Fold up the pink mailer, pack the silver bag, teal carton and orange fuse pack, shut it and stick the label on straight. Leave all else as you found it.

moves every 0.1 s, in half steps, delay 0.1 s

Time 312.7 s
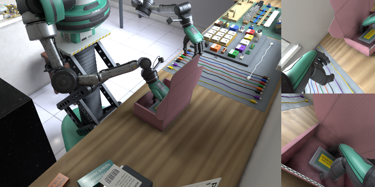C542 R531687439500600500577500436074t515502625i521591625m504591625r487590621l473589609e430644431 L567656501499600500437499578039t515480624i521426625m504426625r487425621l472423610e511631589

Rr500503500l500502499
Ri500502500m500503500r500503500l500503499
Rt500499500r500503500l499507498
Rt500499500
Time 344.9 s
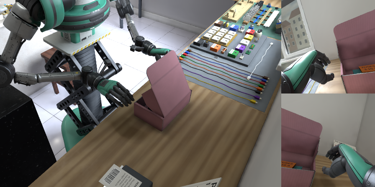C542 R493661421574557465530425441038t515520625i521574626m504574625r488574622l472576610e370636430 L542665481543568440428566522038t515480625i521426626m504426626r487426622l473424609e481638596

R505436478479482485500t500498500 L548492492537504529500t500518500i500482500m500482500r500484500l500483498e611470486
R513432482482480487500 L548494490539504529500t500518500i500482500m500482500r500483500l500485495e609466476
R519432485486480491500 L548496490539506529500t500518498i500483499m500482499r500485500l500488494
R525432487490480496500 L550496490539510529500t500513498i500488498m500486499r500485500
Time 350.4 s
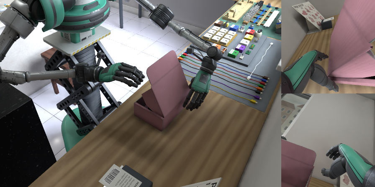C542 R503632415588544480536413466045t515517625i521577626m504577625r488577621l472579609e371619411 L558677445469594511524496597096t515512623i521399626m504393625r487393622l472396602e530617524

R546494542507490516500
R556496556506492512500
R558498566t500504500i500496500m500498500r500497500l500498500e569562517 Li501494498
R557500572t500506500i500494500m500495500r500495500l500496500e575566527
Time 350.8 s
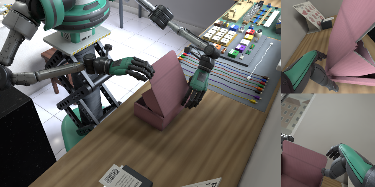C542 R513631425584553487546419464045t515517625i521577626m504577625r488577621l472579609e379626411 L557676446469594511523496597096t515512623i520399626m504393625r487393622l472396602e530620529

R557500574i500494500l500493500e577562535 Li500496499
R557500574t500505500i500494500m500495500r500495500l500496500
R555498570t500504500i500494500m500495500r500495500l500494500 Li500499500
R546500558t500504500i500494500r500495500l500495500
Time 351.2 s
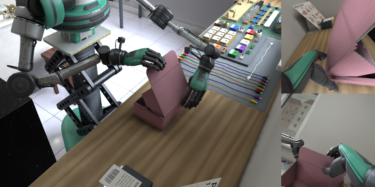C542 R525631441584553487546419464032t515523625i521569626m504571625r488571621l472573609e395639418 L557676446469594511523496597096t515512623i521394624m504393625r487393622l472396602e530620529

R532500541t500504500i500495500m500495500r500495500
R517498521t500505500m500495500r500495500l500495500
Rt500501499m500501500
Rt500506499i500496499m500499500
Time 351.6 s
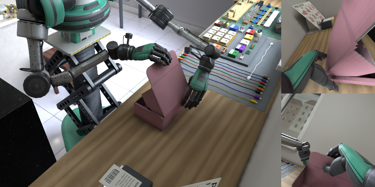C542 R531631448584553487546419464021t515528625i521564626m504565625r488565622l472567609e405645425 L557676447469594511523496597096t515512623i521395625m504393625r487393622l472396602e530620529

Rt500502500i500496500m500498500r500498500l500497500
Rt500503500i500494500m500495500r500495500l500494500
Rt500503500i500495500m500495500
Rt500504500i500494500m500495500r500495500l500494500
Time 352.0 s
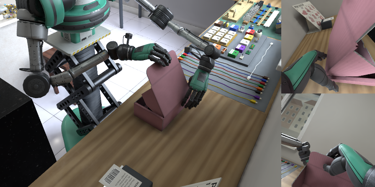C542 R531631448584553487546419464015t515531624i521559626m504563625r488561622l472562610e405645425 L557676446469594511523496597096t515512623i521396625m504393625r487393622l472396602e530620529

Ri500494500m500495500r500495500l500494500
Rt500503500i500494500m500495500r500495500l500494500
Rt500504500m500495500r500495500l500495500
Rt499500500i500498499m500495500r500495500
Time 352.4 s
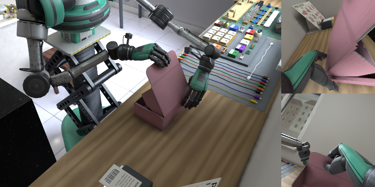C542 R531631448584553487546419464006t515535624i521553626m504557625r488555622l472555610e405645425 L557676446469594511523496597096t515512623i521396625m504393625r487393622l472396602e530620529

Rt500499500i500499499m500495500
Rt500504499i500495499m500500499r500495500l500497500
R500500500t501512497i499492498m500499499r500495500l500496500
Rt502519493i499488496m500498498
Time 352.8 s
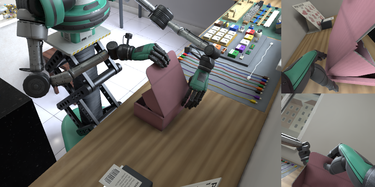C542 R531631448584553487546419464003t515535624i522552626m504553625r488550622l472552610e405645425 L557676446469594511523496597096t515512623i521396625m504393625r487393622l472396602e530620529

Rt502521492i498487495
Rt502521492i498487495m501497499
Rr501497498
hold
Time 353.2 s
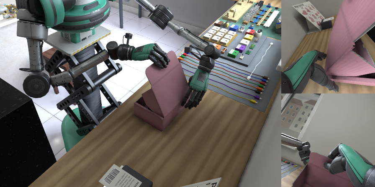C542 R531632448583554487547419464000t515536624i520551626m504550623r488548622l472549610e405645425 L557676446469594511523496597096t515512623i521395625m504393625r487393622l472396602e530620529

hold
L500500500
Rr500499499 Li500498499
hold
R498500500496500496500e498498498
R496504502492502492500e494502504
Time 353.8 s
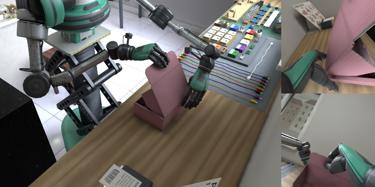C542 R531632448584554487546419464000t515536624i519550626m505550623r488547621l472549610e405645425 L557676446469594511523496597096t515512623i521396625m504393625r487393622l472396602e530620529

R494508506487504483500 Li501496499
R490512508481506477500
R488518510477506475500
R486524511477508475500
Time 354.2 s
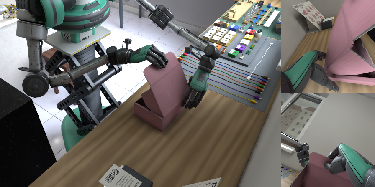C542 R529633449589541479535411472000t515536624i519551626m505550623r488548621l472549610e402646428 L557677446469594511523496597096t515512623i521392623m504393625r487393622l472396602e530620529

R485528513477508475500
R483532515477508475500
R485538513477510473500i501488495m500498499 Li501502501
R486540511477510473500 Li502503501
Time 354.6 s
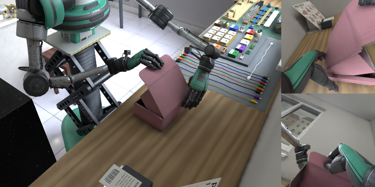C542 R526638452593521469518403486000t515537624i519550626m505550624r488548621l472549610e401647430 L557676446469594511522496597096t515512623i520391623m504393625r487393622l472396602e530620529

R488540510479512475500l501499499 Li502504502
R492540508479512475500i499490496 Li502505502
R500538502479514475500
R508534494481516475500t500518493m500497498 Li503506502
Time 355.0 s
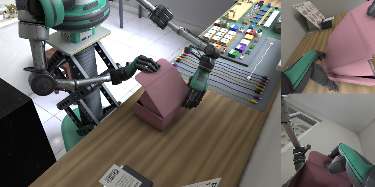C542 R522645455592498461498400501000t517538624i523551626m505551624r487550622l472551610e405649433 L557676446469594511522496597096t515512623i520391623m504393625r487393622l472396602e530620529

R517530487483518475500 Li503507503
R527526477485518475500t499515494r501495497 Li504507503
R523522481491514484500t499507498i498494498m500497499r501497499l501498499 Li505509503
R510520492500508496500t500499500i500501500m500499500r500499499l501500500 Li505510504
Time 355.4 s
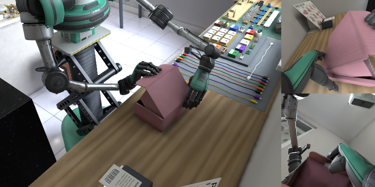C542 R525649454585476454481403515000t516539623i523551626m505553624r487553623l472552610e417650439 L557676446469594510521496598096t515512623i519390622m504393625r487393622l472396602e530620529

R500518500510504510500t501499500m500501500r500499499l500502500
R500516500517502521500t501501499m500499499r500498499 Li505509503
R502516496523502527500l500501500 Li505509503
R504518492525502531500t501503499m500498499 Li505509503
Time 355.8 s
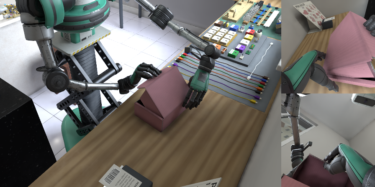C542 R525653454586486451489401509004t516535624i523553626m505555625r486555624l472553610e417651441 L557676446469595510521496598096t515512623i520393624m504393625r487393622l472396602e530620529

R506520492527502533500t501498499i500507499m500503499r500504500l500506500
R508524490527502535500t500497500i500513498m500505500r501507497l500513500 Li506510503
R510524488527500535500t500498499i499512496m500503499r501506498l499511500 Li507511504
R510520490529498533500t499497499i499515497m500502499r502502496l500508500 Li507511504
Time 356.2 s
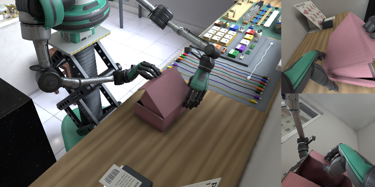C542 R524656455585512449510401493021t516528625i523562625m505566625r486566624l472561610e408652442 L557676446469595510521496598096t515512623i519393623m504393625r487393622l472396602e530620529

R508516490529498533500t499496499i498506500m500501499r502504497l500507499 Li507512504
R508514492529500535500t499497499i499502502m499501500r502502496l500507499
R506508494527500533500t500494499i499502502m499504500r501507498l500509500
R502502498525498529500t500497501i500502501m499505501r499504501l500506500
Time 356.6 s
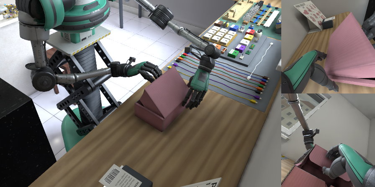C542 R524659454579540454532409475034t515521624i521571625m504570624r489571620l472570609e402653445 L557676446469594510521496598096t515512623i523398625m504393625r487393622l472396602e530620529

R492484504525492523500t500493501i500508500m500511501r499507502l500509500 Li503505501
R480458509527482515500t500493500i500512499m500514500r499508502l501508500
R478436509526480511500t500495500i500509500m500514500 Li502502500
R486426505524486513500i500504500m500510500l500505500 Li502500500
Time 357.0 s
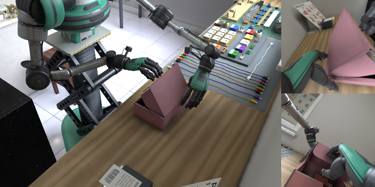C542 R521654456575558469547420463053t515513624i521580625m504582625r488580621l473581609e396652447 L557676446469594510522497598096t515512623i525401626m504393625r487393622l472396602e530620529

R496424502518492513500m500500501r500502500 Li501498499
R500424498510498508500m500495501 Li501497499
R506426492502502506500m500494501e540504493 Li499497499
R517430485498504506500m500496500
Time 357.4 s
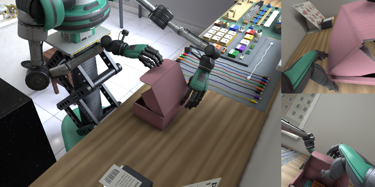C542 R520641456572566479554428457057t515512624i521582625m504586625r488583621l473584609e396652446 L557677446469594511523496597096t515512623i526400626m504393625r487393622l472396602e530620529

R523448481496506506500 Li496497499
R527470479496508506500 Li496497499
R521486485496506504500 Li497497499
R510494492
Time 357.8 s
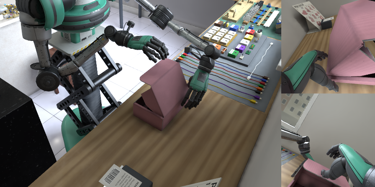C542 R525629452567569474556429456055t515512624i521582625m504582625r488583621l473584609e407653446 L557677446469594511523496597096t515512623i522396624m504393625r487393622l472396602e530620529

hold
hold
hold
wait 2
R502506500 L494500506500498500500
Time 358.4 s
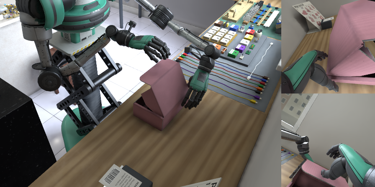C542 R526629451567569474556429457055t515512624i521582625m504582625r488583621l473584609e409653446 L557676446469594511523496597096t515512623i522395624m504393625r487393622l472396602e530620529

R504512498498502502500 L490498510500496500500
R504516496496502502500 L492498508
R502518498496502502500
R496528502500502504500
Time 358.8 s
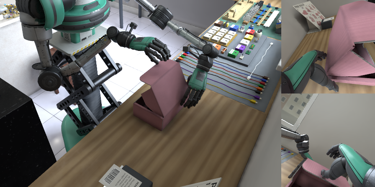C542 R527631451566569472556429457055t515512624i521582625m504582625r488583621l473584609e409653447 L555676448469594510521496598096t515512623i521395624m504393625r487393622l472396602e530622532

R490536508500502504500 L500500500
R486542511500502504500
R486544511502502504500t500498500e478500501
R488546510502502506500
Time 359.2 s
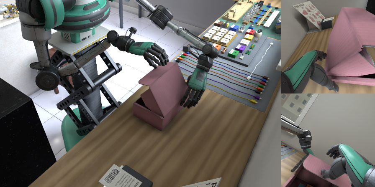C542 R525638452564571471557430457054t515513624i521582625m504582625r488583621l473584609e405653448 L555676448469594510521496598096t515512623i521394624m504393625r487393622l472396602e530622532

R492546508502502508500t500497500
R496548506504502510500
R500544502504504512500t500497500
R510540492507504516500
